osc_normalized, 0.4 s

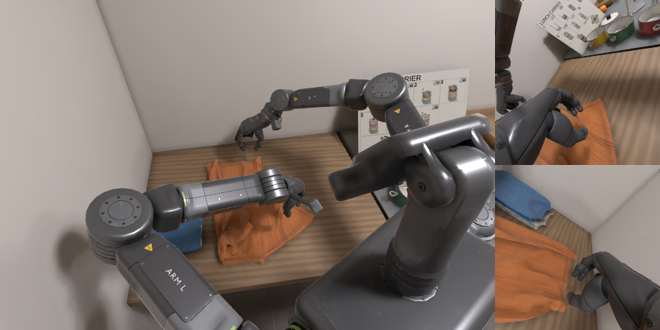R 662 -189 92, 4 4 -100, 68 73 6, 30, tips 15 24 124, 24 69 125, 6 69 125, -10 41 65, -21 39 59. L 357 -113 107, 2 -4 -100, -38 93 -4, 30, tips 15 -24 124, 24 -70 125, 6 -70 125, -10 -40 66, -22 -39 59. Base. Camera 13 264 764, 60 -40 -69, -59 -80 -4

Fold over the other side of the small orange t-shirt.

[0.000, 0.000, 0.000, 0.000, 0.000, 0.000, 0.37, 0.000, 0.000, 0.000, 0.000, 0.000, 0.000, 0.000, 0.000, 0.000, 0.000, 0.000, 0.000, 0.000, 0.000, 0.000, 0.013, -0.136, -0.074, 0.008, 0.004, -0.428, 0.37, 0.000, 0.000, 0.000, 0.000, 0.000, 0.000, 0.000, 0.000, 0.000, 0.000, 0.000, 0.000, 0.000, 0.000, 0.000, 0.000, 0.000, 0.000]
